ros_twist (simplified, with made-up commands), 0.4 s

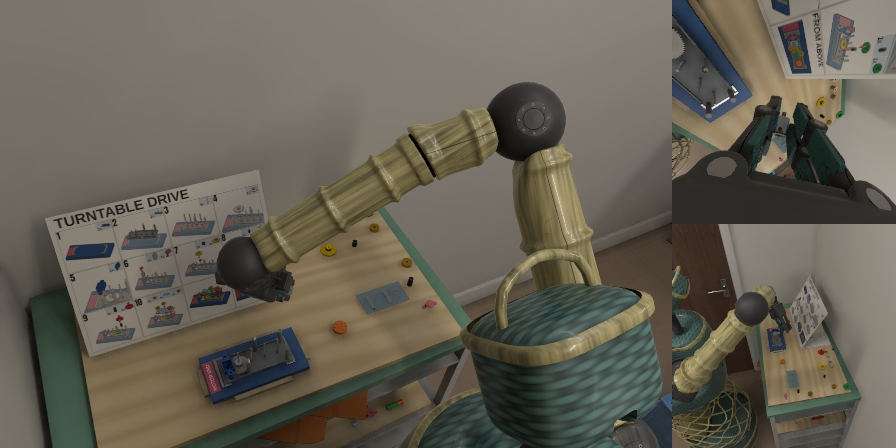R 574 142 173, 37 -37 -85, 67 -53 52, 19. Camera -80 359 1059, 63 -32 -71, -37 -92 8

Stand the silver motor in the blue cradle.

twist: {linear: {x: -0.038, y: 0.080, z: 0.001}, angular: {x: -0.33, y: 0.34, z: 0.25}}
gripper: {position: 0.011}
